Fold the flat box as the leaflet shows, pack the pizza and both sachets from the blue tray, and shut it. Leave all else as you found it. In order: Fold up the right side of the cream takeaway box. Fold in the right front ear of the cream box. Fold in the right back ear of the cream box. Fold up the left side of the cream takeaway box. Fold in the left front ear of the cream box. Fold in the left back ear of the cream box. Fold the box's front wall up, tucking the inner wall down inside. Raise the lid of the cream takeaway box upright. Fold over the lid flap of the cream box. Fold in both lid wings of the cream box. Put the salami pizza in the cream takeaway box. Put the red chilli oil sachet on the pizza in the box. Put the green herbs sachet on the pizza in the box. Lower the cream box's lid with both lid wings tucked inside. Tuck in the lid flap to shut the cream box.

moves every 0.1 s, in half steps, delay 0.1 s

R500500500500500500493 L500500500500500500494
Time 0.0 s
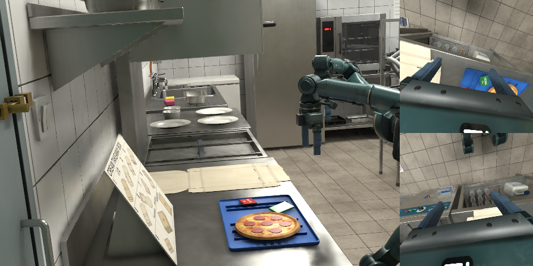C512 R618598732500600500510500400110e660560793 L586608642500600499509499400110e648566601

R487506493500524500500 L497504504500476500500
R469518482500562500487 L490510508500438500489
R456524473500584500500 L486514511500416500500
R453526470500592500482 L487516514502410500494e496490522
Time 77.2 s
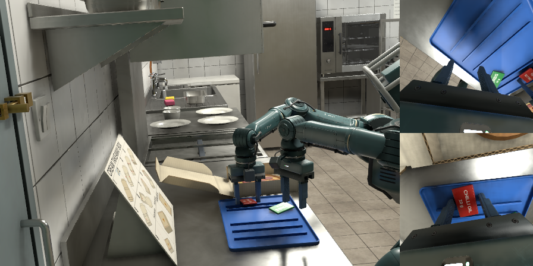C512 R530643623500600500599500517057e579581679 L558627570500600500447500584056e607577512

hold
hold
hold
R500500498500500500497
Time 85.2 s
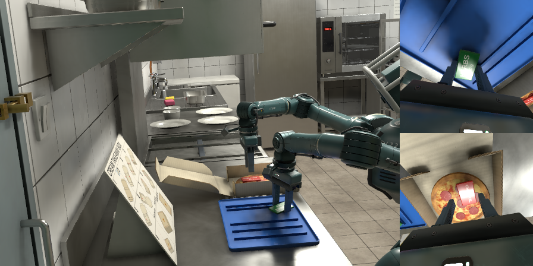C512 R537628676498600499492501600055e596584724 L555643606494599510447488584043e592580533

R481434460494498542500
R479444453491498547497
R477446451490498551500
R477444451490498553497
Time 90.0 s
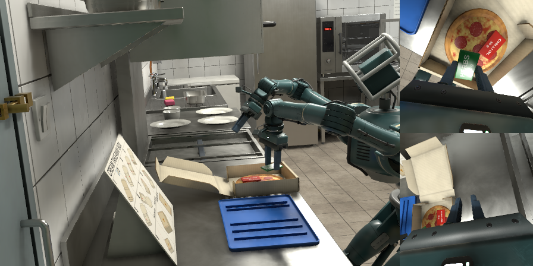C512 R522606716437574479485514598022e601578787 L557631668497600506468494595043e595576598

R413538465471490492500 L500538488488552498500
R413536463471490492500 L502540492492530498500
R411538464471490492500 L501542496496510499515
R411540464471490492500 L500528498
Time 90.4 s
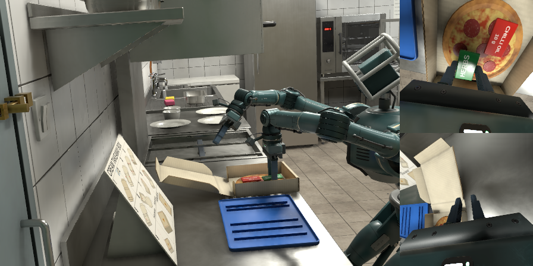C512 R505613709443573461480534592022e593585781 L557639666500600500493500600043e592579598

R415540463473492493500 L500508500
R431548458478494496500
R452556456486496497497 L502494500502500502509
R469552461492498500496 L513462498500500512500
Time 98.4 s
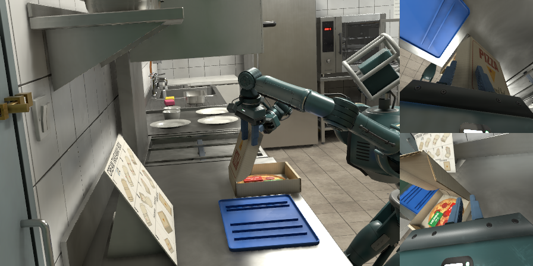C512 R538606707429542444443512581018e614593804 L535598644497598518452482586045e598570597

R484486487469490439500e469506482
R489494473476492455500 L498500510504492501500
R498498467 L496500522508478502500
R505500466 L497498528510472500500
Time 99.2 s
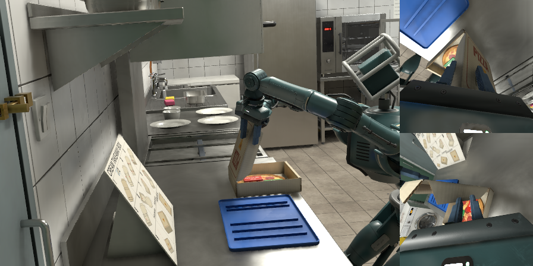C512 R539605698450552431449547572018e606591798 L537599650488596526437472572046e600570594

R547540499500498490500 L551534508515508525500
R545542499501500486500 L548538507516512521500
R545544499501500486500 L547540509514514521500
R541548500501498486500 L543544508514516521500
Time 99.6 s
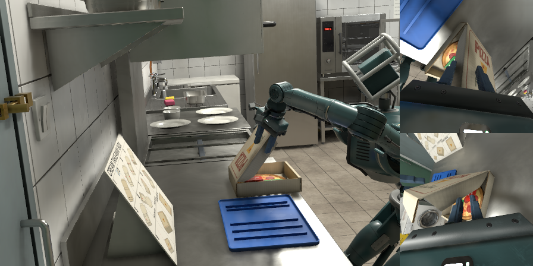C512 R549614699455557431454551572018e610594802 L548607651471588538451452572046e612576573

R539550499501498484500 L541548508514518521500
R533554498501500484500e505508505 L535552507512518521500
R529556499501500484500e504506503 L529554506510518520500
R517538518500498488500 L520538490502516513500
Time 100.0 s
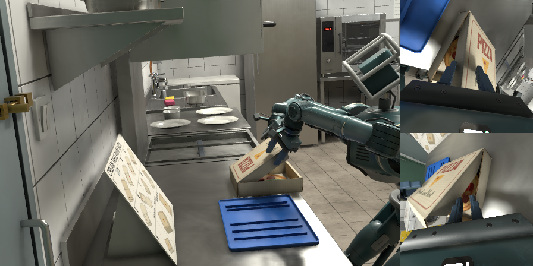C512 R555624699461561431459555573018e612596803 L555616651464580549467440573045e618583564

R506518542501498494509 L512520468489512504500
R474498548509504496500 L504500468467518490500
R442488536522512490512 L500484482446530475503
R422482526529516487500 L501476496434538465500e423422601
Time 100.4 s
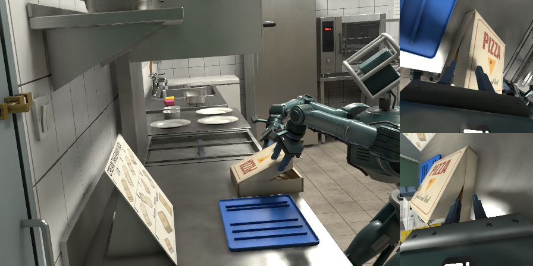C512 R551626707463569438466552578035e613596804 L557618646476591535479460589048e615582567

R418482523529516487510 L504474503432538464500e426424620
R417484517529514485500 L506474511448552474500e444454601
R418492504529514485509 L506480520475568483500e461486564
R419500488529512485500 L510484524494578489500e472504537
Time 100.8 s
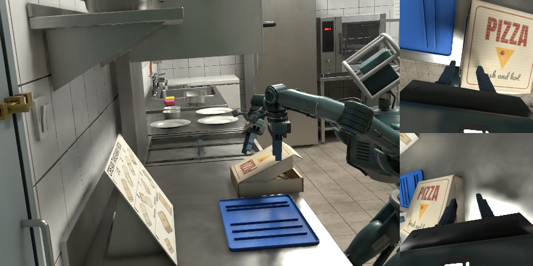C512 R535623711466583456478538590049e603589794 L558614648501600503507497600048e605571585

R421504478529510485509 L512486531504584489500e476510530
R421510475527510487500 L512490533506586489500
R420512470527510487510 L514492533506586491500
R441512456527508489500 L521494537504584503500
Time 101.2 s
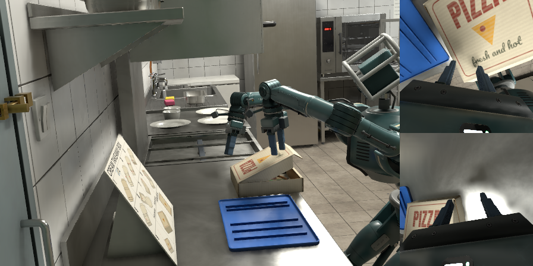C512 R517624706474594477489520597066e588583772 L561611654511599501565492575048e599573592

R470516435524506492509 L530498543500582518500
R488516426521506498500 L538500544499578526500
R498516428516504499500 L539502540499574528500
R500512447513502498500 L527502530500552520500e507492495
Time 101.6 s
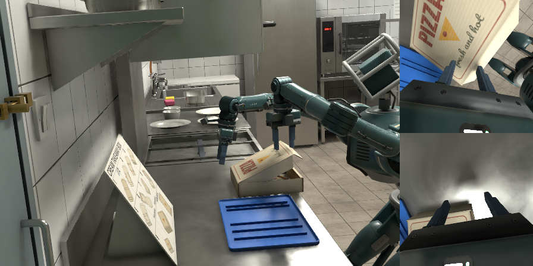C512 R511627692479598495494504600080e581583745 L568610664497600498597503524048e597573596

R499506473 L513500515502526511500
R498502491
L500500502500502500500
R500500498500500500500
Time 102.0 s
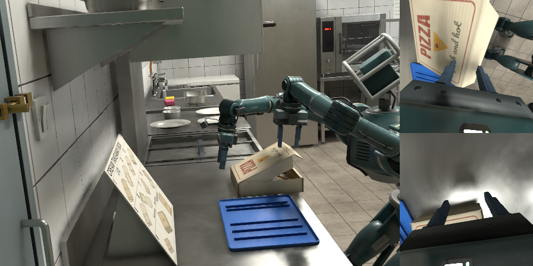C512 R511628687480598499495500600080e580584735 L571610667489599500599511505048e598572595

hold
hold
R509516483 L500504510
R520538461 L502506523500498498500
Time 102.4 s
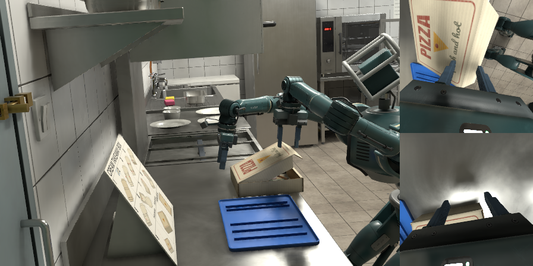C512 R512629685480598499495500600080e580584734 L571611667490599499599510504048e597572596

R528540459 L501508529501498496500
R532526474 L500510531501500496500
R525512488 L502516523
L502524511499500504500
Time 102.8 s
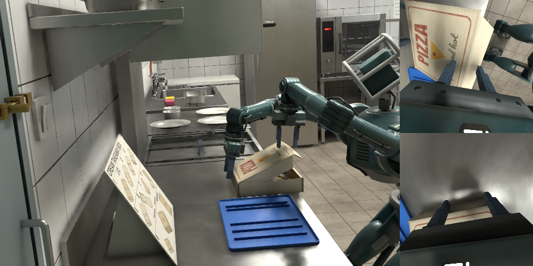C512 R518636679479598499495500600080e580585735 L571613673492600500600508505048e595573601

L494528501499500506500
L484524499501500506500
L476520497501500506500
L472520497
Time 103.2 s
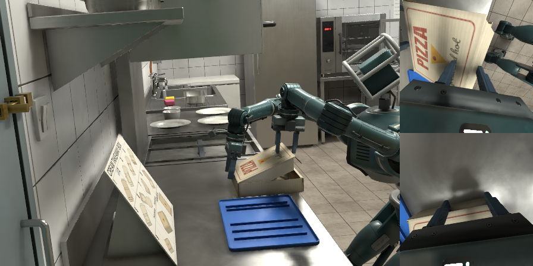C512 R518636679479598499495500600080e580585735 L570618674488599500599512505049e594574601

L480522498498500508500
L494528499499500516500
L500530500500500520500
L502530500500500520500
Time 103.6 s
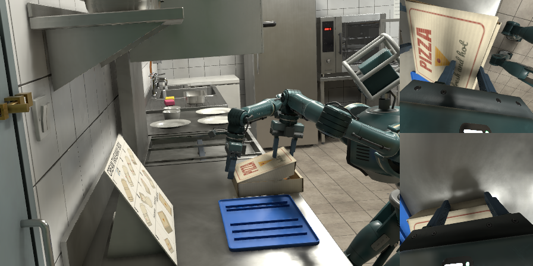C512 R518636679479598499495500600080e580585735 L567623673480598499598520505049e594576600

L502530500498500520500
L504530501498498520500
L504522501501498506500
L506514499501500484500
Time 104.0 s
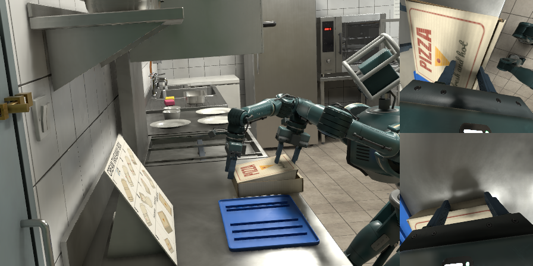C512 R518636679479598499495500600080e580585735 L568630673468595498595532505049e594577599

L508510500501500472500
L510510500502500468500e491514504
L508512500503500466500
L506514501502500468500
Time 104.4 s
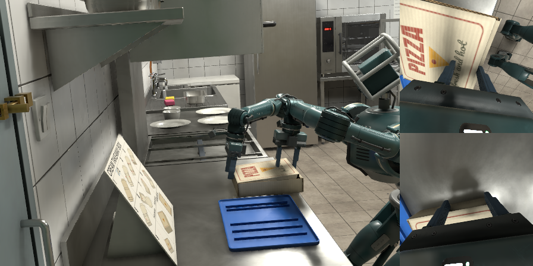C512 R518636679479598499495500600080e580585735 L570631673490599499599510505049e592580599

R500500500500500500500 L504514501503500476500
L502508500
L502508500
hold
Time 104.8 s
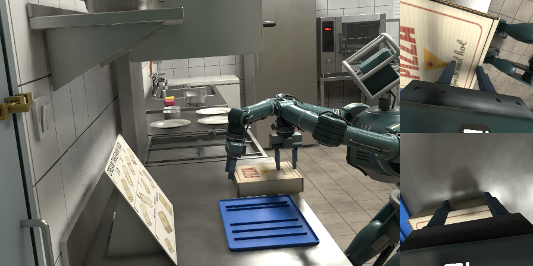C512 R518636679479598499495500600080e580585735 L570633674500600501600500505048e591582600

hold
R493494503500500500513
R487486506500500500520
R488470512
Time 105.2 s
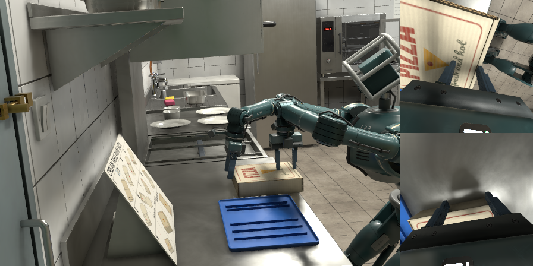C512 R517635679479598499495500600089e580585735 L570633674500600500600500505048e591582600

R491454523 L498506500
R503438539 L478506498
R515430550 L458502496498500500515
R535442560e524454568 L466478497
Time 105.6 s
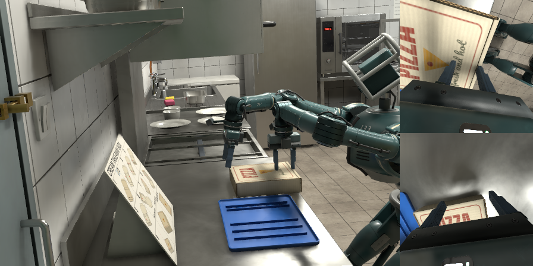C512 R518621687479598499495500600100e582579740 L566633673501600500600499505052e590583601

R553458565 L488450498500498502520
R562462567 L505440487502492502500
R565466566 L512450472502486500508
R563468565 L517462456500478500500
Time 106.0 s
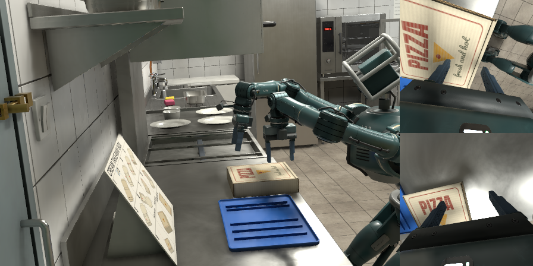C512 R530613701479598499495500600100e589571759 L566622670500600501599500511078e592579600

R564466567 L523468443500470500506
R564466567 L528472440500468500500e535482446
R557468562 L526474438500468500505e539482446
R537480540 L526474438498466500500
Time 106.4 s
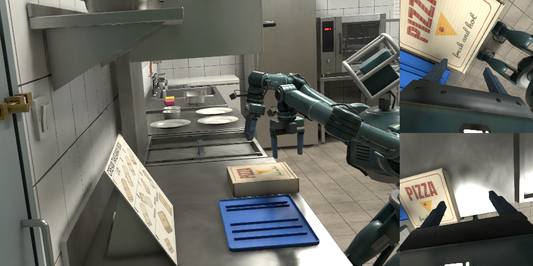C512 R544605716479598499495500600100e599568776 L571615657499600501594500534089e600575588

L526474438498466498505
L526474438500468498500
L526474438500468500506
L526474442500468500500
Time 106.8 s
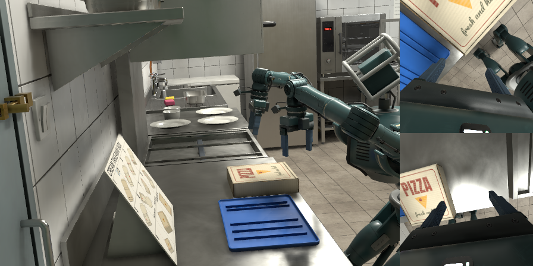C512 R546605718479598499495500600100e600568777 L577609643500600500582500557100e609574577

L522476447500472500500
L512486468500484498500
L505494485498492498500
hold
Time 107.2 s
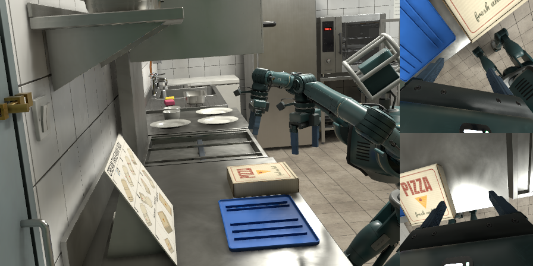C512 R545605718479598499495500600100e600568777 L580606635500600500573500568100e614575572

L500500500500500500500
hold
hold
hold
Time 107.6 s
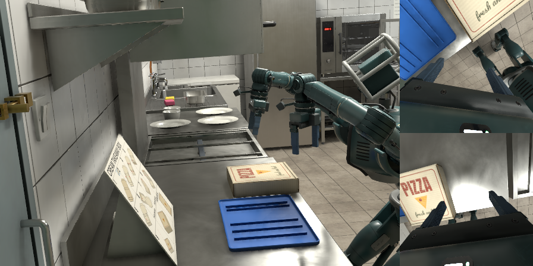C512 R545605718479598499495500600100e600568777 L580606635500600500573500568100e614575572

hold
hold
hold
hold
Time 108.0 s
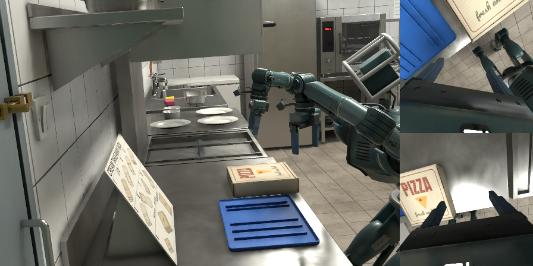C512 R545605718479598499495500600100e600568777 L580606635500600500573500568100e614575572

hold
hold
hold
hold
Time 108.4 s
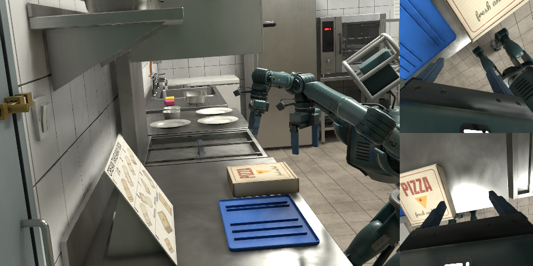C512 R545605718479598499495500600100e600568777 L580606635500600500573500568100e614575572

hold
hold
hold
hold
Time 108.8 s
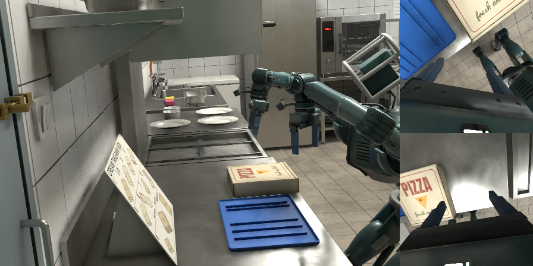C512 R545605718479598499495500600100e600568777 L580606635500600500573500568100e614575572

hold
hold
hold
hold
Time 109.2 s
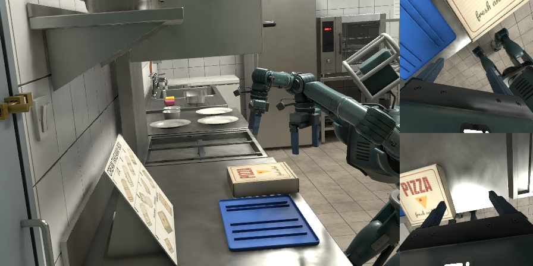C512 R545605718479598499495500600100e600568777 L580606635500600500573500568100e614575572

done
